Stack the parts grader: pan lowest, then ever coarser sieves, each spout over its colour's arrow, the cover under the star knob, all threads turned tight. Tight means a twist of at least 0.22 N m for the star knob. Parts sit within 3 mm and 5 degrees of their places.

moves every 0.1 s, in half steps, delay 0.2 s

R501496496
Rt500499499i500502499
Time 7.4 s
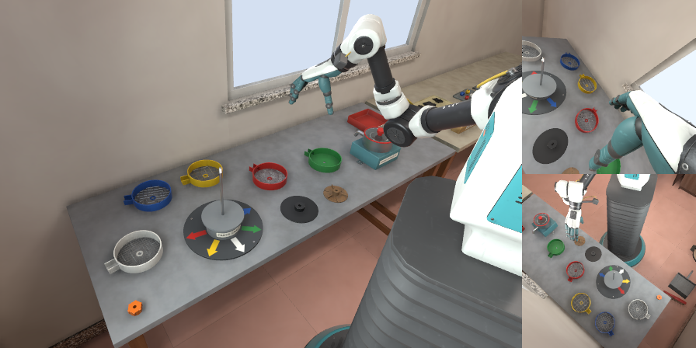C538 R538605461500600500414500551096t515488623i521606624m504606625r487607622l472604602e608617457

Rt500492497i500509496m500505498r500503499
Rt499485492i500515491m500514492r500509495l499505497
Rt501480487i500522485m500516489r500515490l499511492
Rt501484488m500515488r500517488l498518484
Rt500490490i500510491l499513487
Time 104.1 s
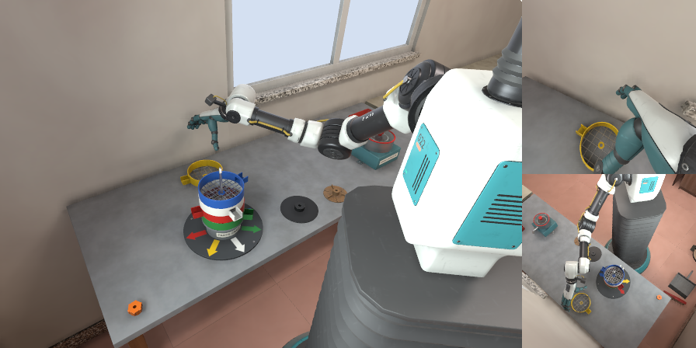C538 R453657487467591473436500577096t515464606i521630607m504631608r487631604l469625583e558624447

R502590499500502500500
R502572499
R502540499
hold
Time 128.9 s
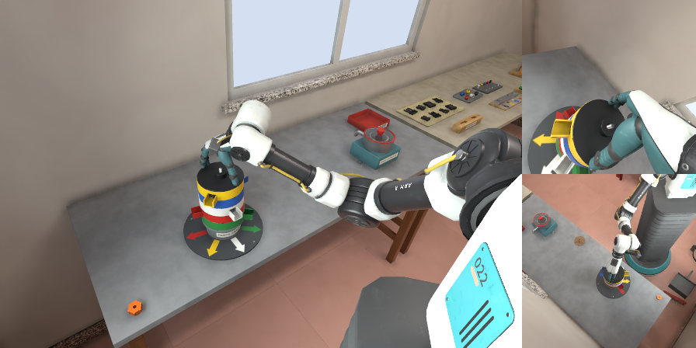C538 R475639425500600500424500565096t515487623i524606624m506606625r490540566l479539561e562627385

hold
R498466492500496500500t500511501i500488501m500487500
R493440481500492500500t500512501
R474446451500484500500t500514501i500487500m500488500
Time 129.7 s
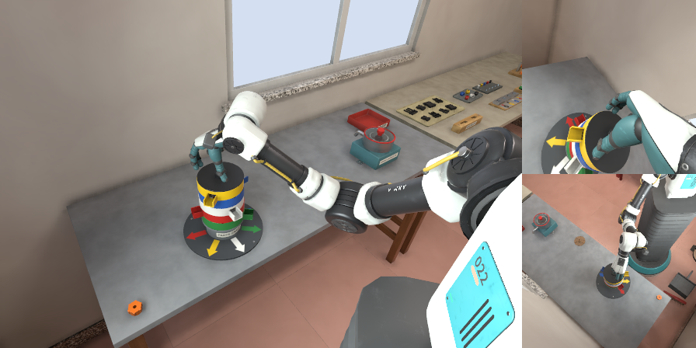C538 R468632411500600500415500552066t515505626i524586625m506586625r490540566l479539560e550629376

R440538406500470500500t500508499i500496500m500495500
R441542410500470500500t500511500i500498500
R440546415500472500500t500501500i500499500m500499500
R440552417500472500500t501504500i500496500m500496500r500500499l500500499
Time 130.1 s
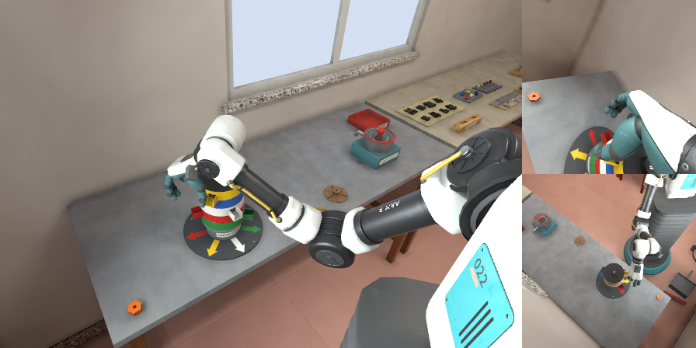C538 R457638394500600500407500536056t515508624i524579625m506579625r490540566l479539560e542632362

R440558417501472502500t500504500i500499500m500499500r499500500
R443562420501470502500t500508500i500497500m500497500r500500499
R444566424500472500500t500503500i500501500m500501500r500500501
R448572429500472500500l501500500
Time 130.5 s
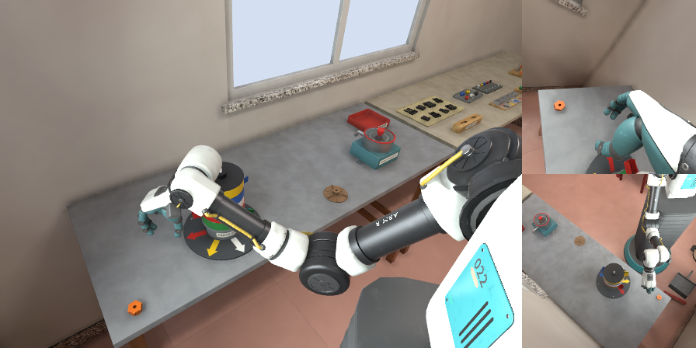C538 R443651376500600500401500514046t515515625i524576625m506576625r490540566l478539559e534632344

R451576432501474502500
R456582437501474502500
R462582442501474502500
R472578458501480502500
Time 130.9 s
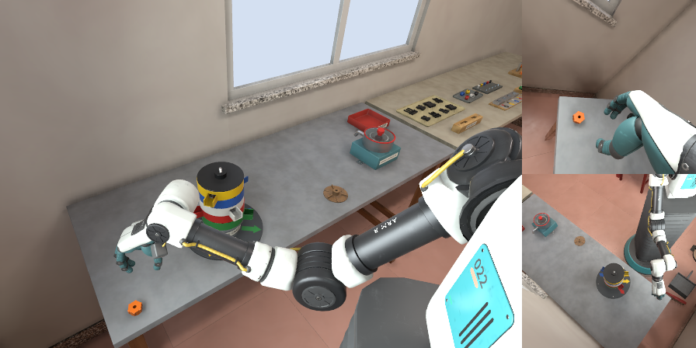C538 R433667362500600500400500495046t515516624i524577625m506577625r490540566l479539559e530630337

R485566473501486502500
R495540489500492500500
hold
hold
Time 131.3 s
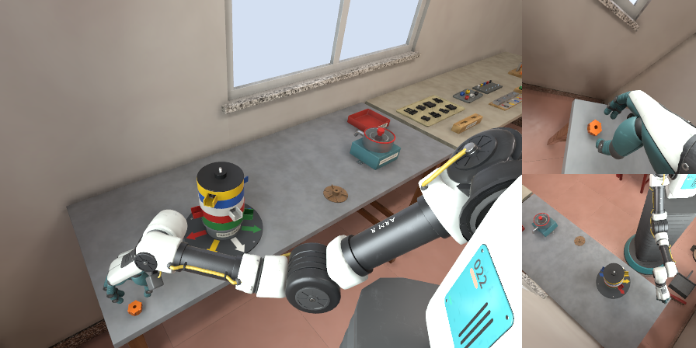C538 R429681356500600500401500484046t515516624i524577625m506577625r490540566l479539559e527627336

hold
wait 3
R502498499
hold
hold
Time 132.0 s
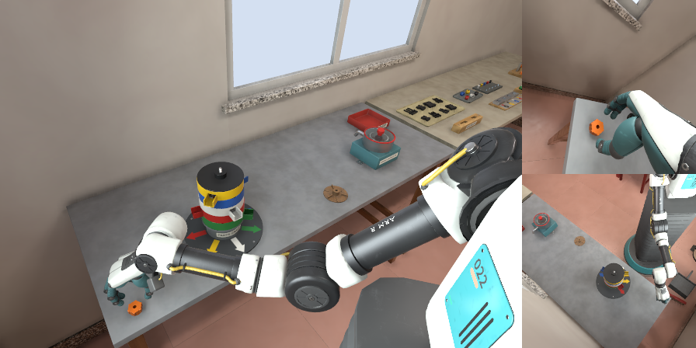C538 R429681356500600500401500484046t515516624i524577625m506577625r490540566l479539559e527627337

hold
R498502499501514502500
R495506497501530502500
R495512495500538500500
R495512495500538500500
R495522497500532500500
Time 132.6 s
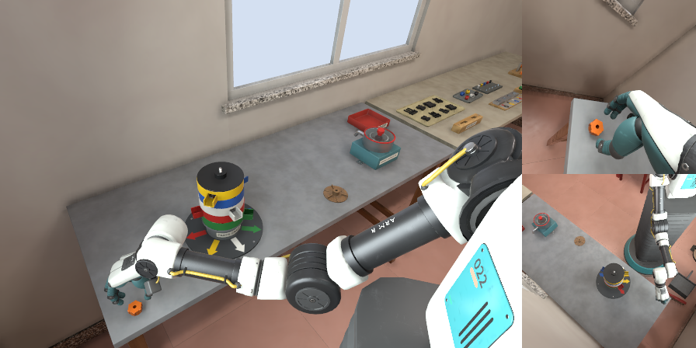C538 R428683357500600500400500497046t515516624i524577625m506577625r490540566l479539559e527628334

R497532497501524502500
R499538498501514502500
R501536498
R502520499
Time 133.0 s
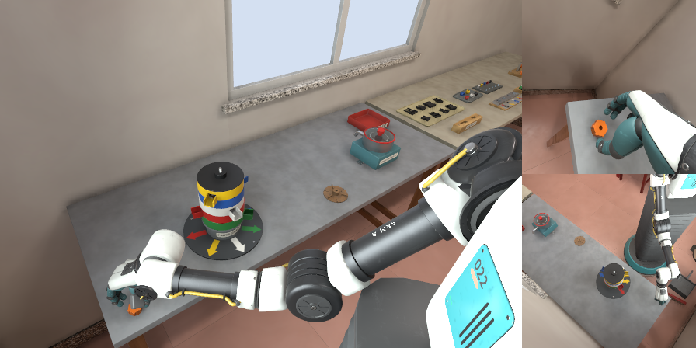C538 R427688356500600500401500517046t515516624i524577625m506577625r490540566l479539559e526627332

hold
hold
hold
Rt500505500i500495500m500495500
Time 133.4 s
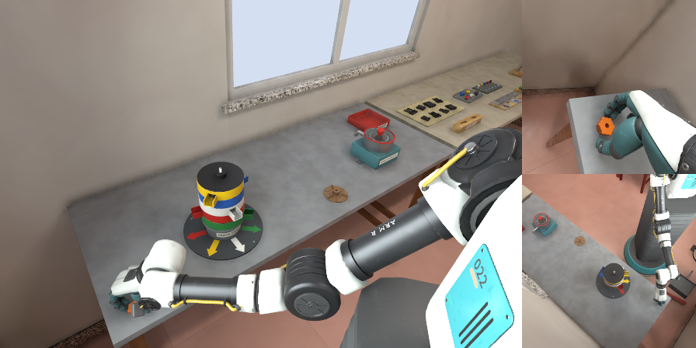C538 R427692356500600500402500518046t515516624i524577625m506577625r490540566l479539559e526627332

hold
Rt500505500i500495500m500495500
Rt500505500i500495500m500495500
Rt500505500i500495500m500495500
Rt500505500i500495500m500495500
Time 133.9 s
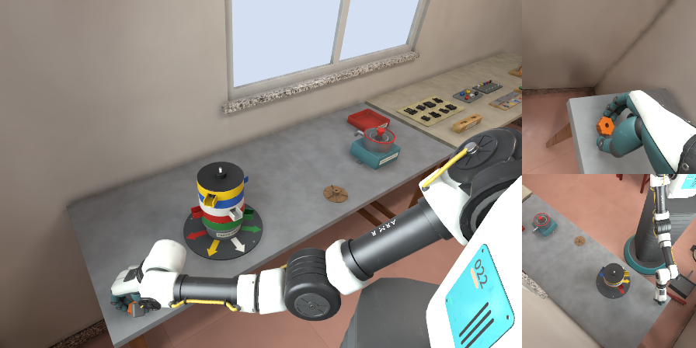C538 R427692356500600500402500518035t515521625i524571625m506571625r490540566l479539559e526627332

Rt500505500i500495500m500495500
Rt500501500i500499500m500495500
Rm500495500
Rm500495500
